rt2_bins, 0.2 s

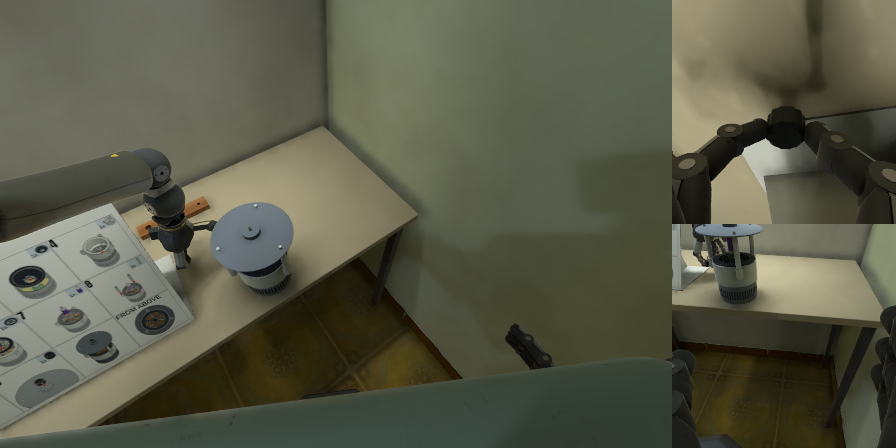R 180 -277 227, 80 55 -23, 58 -81 10, 126, tips 0 -75 145, 23 74 147, 0 74 147, -23 74 147. L 558 355 62, -3 23 -97, -98 -18 -1, 23, tips 0 23 145, 23 -87 140, 0 -18 146, -23 -89 140. Base. Camera 124 -8 775, 57 -6 -82, -11 -99 0

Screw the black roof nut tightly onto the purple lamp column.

0 128 128 128 128 128 128 0 128 128 128 128 128 128 128 128 128 128 128 128 128 128 128 128 128 128 238 128 128 128 128 131 130 128 128 128 128 129 128 128 128 128
